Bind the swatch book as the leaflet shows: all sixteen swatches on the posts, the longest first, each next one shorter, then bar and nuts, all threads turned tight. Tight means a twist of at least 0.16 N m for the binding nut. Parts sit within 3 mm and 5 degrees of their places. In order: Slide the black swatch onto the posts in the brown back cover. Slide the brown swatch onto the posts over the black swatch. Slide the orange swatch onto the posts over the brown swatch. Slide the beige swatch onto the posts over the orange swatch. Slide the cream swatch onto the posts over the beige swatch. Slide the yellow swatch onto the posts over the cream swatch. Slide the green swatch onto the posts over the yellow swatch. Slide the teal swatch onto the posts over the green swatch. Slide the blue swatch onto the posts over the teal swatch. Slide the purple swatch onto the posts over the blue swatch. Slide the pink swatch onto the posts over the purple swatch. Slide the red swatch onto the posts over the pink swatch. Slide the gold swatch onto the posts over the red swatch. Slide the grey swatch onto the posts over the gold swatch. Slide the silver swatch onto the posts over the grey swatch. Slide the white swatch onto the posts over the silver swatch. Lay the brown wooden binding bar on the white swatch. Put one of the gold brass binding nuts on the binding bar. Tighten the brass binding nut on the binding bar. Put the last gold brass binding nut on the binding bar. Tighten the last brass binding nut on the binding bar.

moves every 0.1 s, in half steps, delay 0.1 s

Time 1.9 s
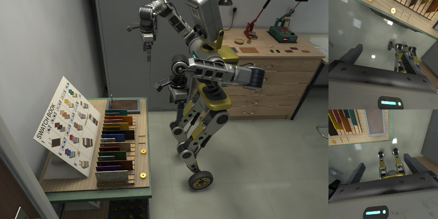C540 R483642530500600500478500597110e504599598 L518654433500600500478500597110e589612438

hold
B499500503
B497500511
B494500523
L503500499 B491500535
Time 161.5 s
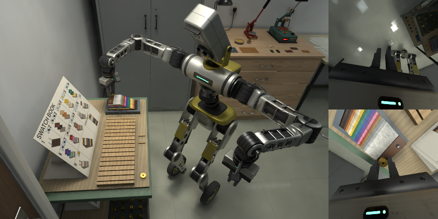C540 R431703522500600500439500420025e465648586 L572685370500600500429500570014e637642400

R500500500500616500500
R500500500500602500500
R500500500500584500500
R500500500500550500500
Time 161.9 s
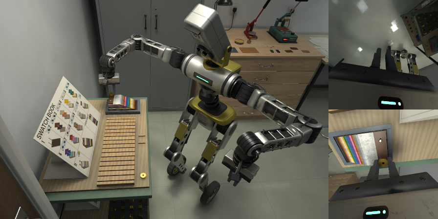C540 R431703522500600500401500488025e465649586 L572685370500600500429500570014e637642400

R500500500500512500510
R500500500500470500500
R500500500500434500500
R500500500500406500500
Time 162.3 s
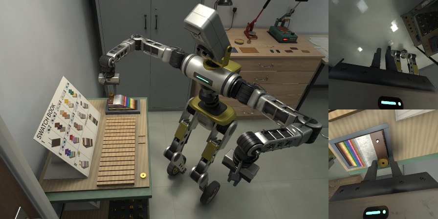C540 R431703522500600500401500486035e465649586 L572685370500600500429500570014e637642400

R500500500500390500500e501494498
R500500500500382500500 Le497506498
R500500500500380500500
R500502500500380500500
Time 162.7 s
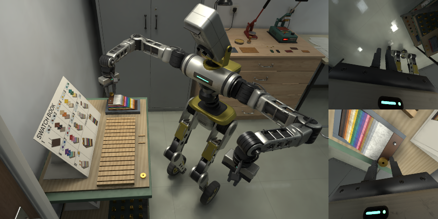C540 R431703522501600500443500418035e465648586 L572685370500600500429500570014e637642400

R500500500500380500500
R500500500500380500500e501496498
R500500500500380500500
R500498500500382500500
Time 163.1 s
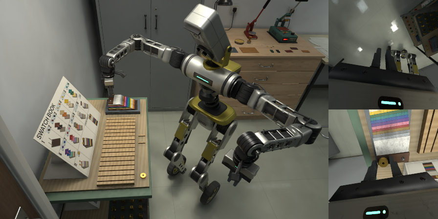C540 R431703522501600501528500404035e465649586 L572685370500600500429500570014e637642400

R500500500500382500500
R500500500500380500500
R500500500500380500500
R500500500500380500500e503496500
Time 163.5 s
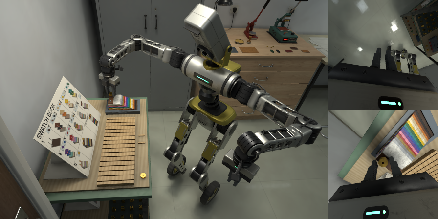C540 R431703522500600501592500461035e465649586 L572685370500600500429500570014e637642400

R500500500500380500500
R500500500500380500500
R500502500501382498500
R500500500500382500500
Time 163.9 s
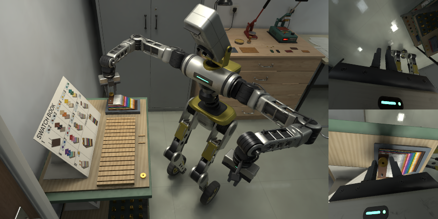C540 R431703522499600501588500548035e465649586 L572685370500600500429500570014e637642400

R500500500500380500500
R500500500500380500500
R500500500501380498500e501496498
R500500500500380500500
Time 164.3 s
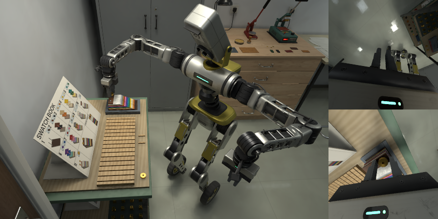C540 R431703522499600500518500598035e465649586 L572685370500600500429500570014e637642400

R498500499500384500500
R500500500500398500500
R500500500500418500500
R502500501500452500500
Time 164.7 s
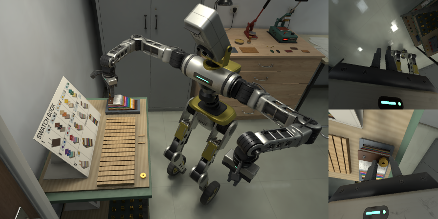C540 R431703522499600499442500581035e465649586 L572685370500600500429500570014e637642400

hold
hold
R500500500500500500500
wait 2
R498500499500534500483
